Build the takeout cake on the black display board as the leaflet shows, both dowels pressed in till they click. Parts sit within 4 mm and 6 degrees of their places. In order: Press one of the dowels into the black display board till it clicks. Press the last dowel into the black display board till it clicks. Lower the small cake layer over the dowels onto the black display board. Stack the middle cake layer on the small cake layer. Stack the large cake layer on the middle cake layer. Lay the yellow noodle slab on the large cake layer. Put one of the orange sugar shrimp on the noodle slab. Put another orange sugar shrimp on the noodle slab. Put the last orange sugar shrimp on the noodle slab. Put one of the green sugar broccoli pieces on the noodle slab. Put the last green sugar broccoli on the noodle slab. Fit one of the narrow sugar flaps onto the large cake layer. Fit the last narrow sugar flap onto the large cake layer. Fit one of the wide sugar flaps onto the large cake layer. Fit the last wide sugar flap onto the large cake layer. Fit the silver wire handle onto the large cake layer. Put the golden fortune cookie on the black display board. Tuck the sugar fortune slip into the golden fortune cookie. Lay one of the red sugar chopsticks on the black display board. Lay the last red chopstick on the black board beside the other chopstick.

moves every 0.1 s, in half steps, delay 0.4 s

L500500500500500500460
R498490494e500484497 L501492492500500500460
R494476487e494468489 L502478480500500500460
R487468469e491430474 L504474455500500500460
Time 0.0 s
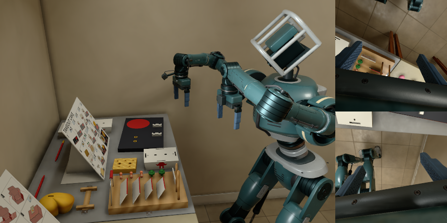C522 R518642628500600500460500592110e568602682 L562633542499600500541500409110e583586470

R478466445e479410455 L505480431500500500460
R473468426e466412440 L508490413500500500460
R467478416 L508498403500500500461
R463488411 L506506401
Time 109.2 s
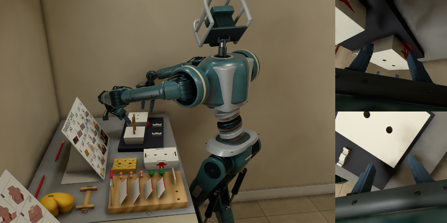C522 R467686710482596480428501570066e548615709 L438689672540583540429500570068e447619586

R497536500501500502500 L517534520
R493536495 L515534518
R494532492 L513530515
R495528494 L513524513
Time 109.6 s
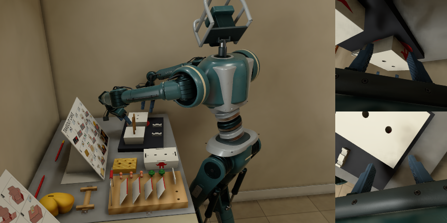C522 R466688710481596481429500570066e549615709 L439690673540583540428500570068e448620587

R496516498 L508514506
hold
L500500500
hold
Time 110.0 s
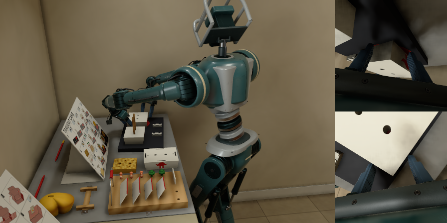C522 R465695709481596481429500570066e547620707 L442697677540583540429501570068e450624592

R500500500500502500497 L500500500500498500497
L500500500500500500496
R500500500500500500497
R501500502 L500500500502500499497
R500500500500500500497 L500500500
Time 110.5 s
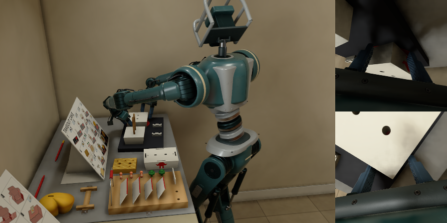C522 R465696709481596481429499570066e546621705 L443698678540583540429500570068e451625593

L500500500500500500497
R500500500500500500497
L500500500500500500497
R500500500500500500497
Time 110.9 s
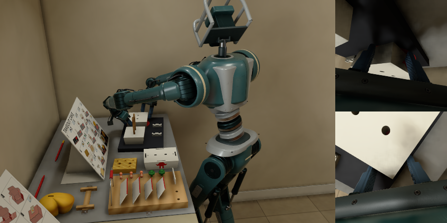C522 R465696709481596481429499570060e546621705 L443698678540582540428500570061e451625592

hold
R500500500500500500497 L500500500500500500497
hold
hold
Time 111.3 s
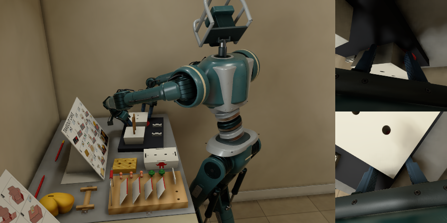C522 R465696709481596481429499571054e546621705 L443698678540582540428500570056e451625592

R499500498500500500497 L501500502500500500497
hold
hold
R497492497 L501492502
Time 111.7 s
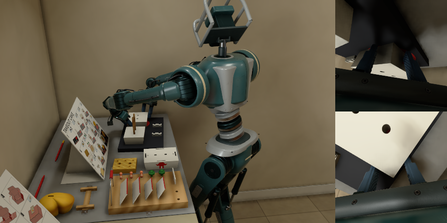C522 R465697709481596482429499571049e546621706 L443698677540582540428500570053e450625592

R497484497 L501484502
R497480497 L503480503
R499482498498500501497 L503482503500500500497
R497488497498500501496 L501488502500500500496
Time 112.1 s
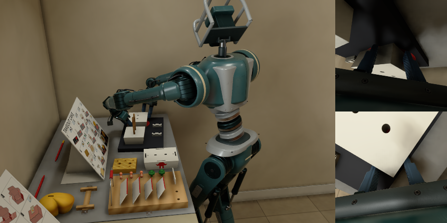C522 R465697709481596482429499571047e546621706 L443698677540583540428500570051e450625592

R497494497498500501509 L503494503502500499509
R498496494498498501497 L503498503502500499497
hold
hold
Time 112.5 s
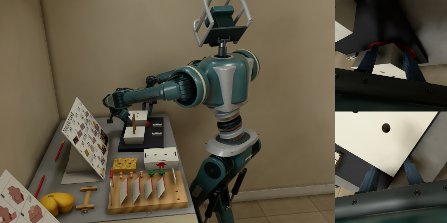C522 R465693710481596482429499571045e547619707 L442695677539583540428500570048e450623591

L505496503
hold
hold
hold
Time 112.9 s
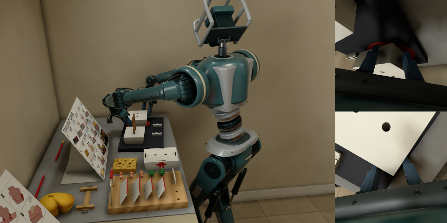C522 R465693710481596482429499570043e547619707 L442695677539583540428501569046e450623591

hold
Re494482499
R499498496e492472499
Re490474498
Re492478496
R497498497498500501497e489476493
R497498497498500501509e489480493
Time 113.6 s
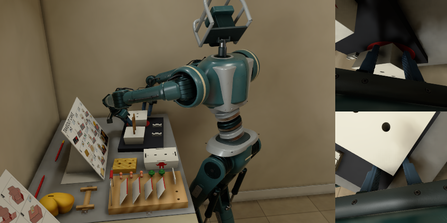C522 R465693710481596482429499570042e546618707 L442695677539583540428501569046e449623591

Re495492497
R498496494500500500497
R498496494500500500509
R498496494498500501500
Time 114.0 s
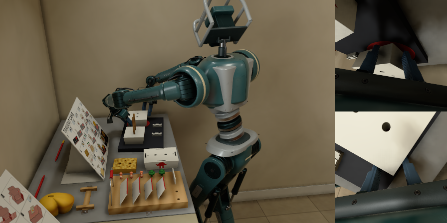C522 R465693710481596481429499570042e544612706 L442695677539583540428501569046e449623591

L504498505502500499497
L504498505502500499509
hold
L507496505503502500497
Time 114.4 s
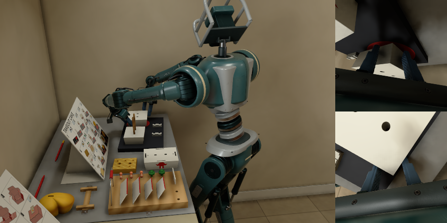C522 R465693710481597482429499570041e544611705 L442695677539583540428501569046e449623591

R496498495 L507496505503502500509
L504496505502500499500
R496484493 L505482503
R498460491 L504462502
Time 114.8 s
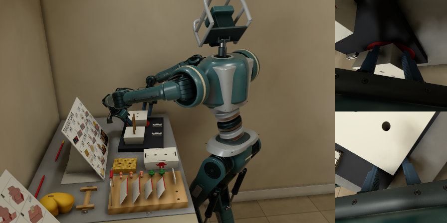C522 R466693710481596482429499570041e544611706 L442695677539583540428501569045e450623591

R499436486 L505438496
R498418478 L504418489
R497412468 L506410479
R497412459 L506410469
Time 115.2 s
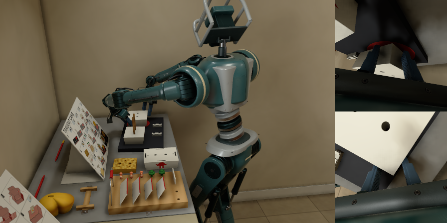C522 R465693710481597482429500570041e544611706 L442694677539583540428500569044e449622590

R498416447 L507416458
R499422439 L505422449
R499432430498498501500 L506430441
R499438423 L505438434
